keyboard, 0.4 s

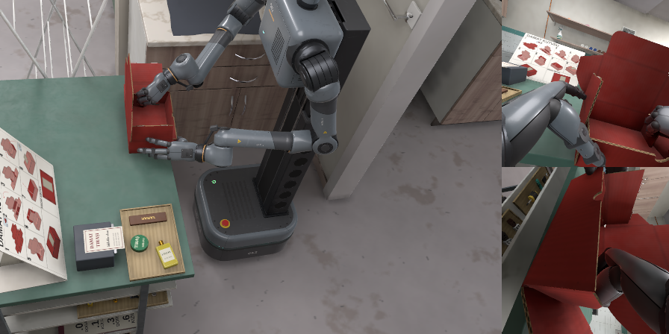R -112 1539 1378, -73 68 11, -25 -10 -96, 0, tips 7 38 122, 24 48 124, 6 45 63, -14 43 57. L -8 1510 1183, -62 48 62, 78 29 56, 96, tips 15 16 120, 29 -104 124, 6 -153 101, -18 -107 121. Base. Camera 1580, 16 79 59, 98 -20 0

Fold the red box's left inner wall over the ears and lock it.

R> f1 L> a1 r2 s3
